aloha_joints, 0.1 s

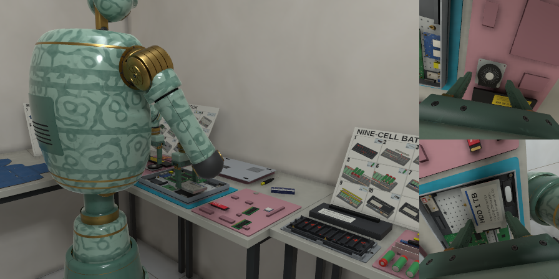R joints 25 25 -57 117 81 -133 24, 305 -103 50, 0 -1 -100, -100 2 0, 69. L joints 65 48 -93 105 87 -85 87, 398 229 51, 1 0 -100, 0 100 0, 75. Torso joints 398. Base. Camera -538 -1045 506, 70 68 -22, 70 -71 1
[1.134, 0.840, -1.632, 1.838, 1.522, -1.475, 1.516, 0.68, 0.433, 0.432, -0.988, 2.033, 1.411, -2.326, 0.422, 0.63, 0.398, 0.000, 0.000, 0.000]

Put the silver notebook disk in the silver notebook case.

[1.134, 0.840, -1.632, 1.838, 1.522, -1.475, 1.517, 0.68, 0.431, 0.432, -0.988, 2.028, 1.404, -2.319, 0.414, 0.54, 0.398, 0.000, 0.000, 0.000]
